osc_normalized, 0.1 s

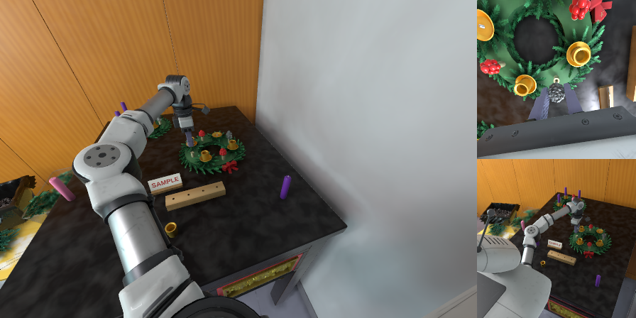R 879 -17 100, 0 0 -100, -100 -4 0, 29. Base. Head -18 38. Camera 252 -27 470, 75 -25 -62, -31 -95 0

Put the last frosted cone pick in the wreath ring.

[0.003, 0.004, -0.031, 0.000, 0.000, 0.000, 0.55, 0.000, 0.000, 0.000, 0.000, 0.000]
